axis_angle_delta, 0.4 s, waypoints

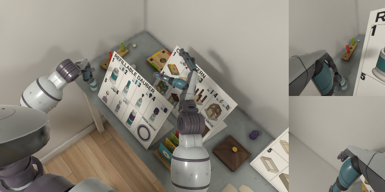R 662 -62 419, 24 97 7, 95 -25 17, 119, tips 21 -13 152, 30 130 154, 6 130 155. L 586 362 102, 14 -15 -98, -71 -70 1, 3, tips 24 -40 133, 27 -71 136, 9 -55 81. Base. Camera 74 -327 1191, 44 29 -85, 55 -83 0

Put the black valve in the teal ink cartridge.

right position: 0.0 0.0 0.0; thumb: 0.0 0.0 0.0; middle: 0.0 0.0 0.0
left position: 0.0 -0.1 -0.5; rotation: 0.47 0.88 0.00 2.5; gripper: 0.0; thumb: 0.1 -0.4 -0.1; index: 0.1 0.4 -0.2; middle: 0.0 0.0 0.0
base: 0.0 0.0 0.0
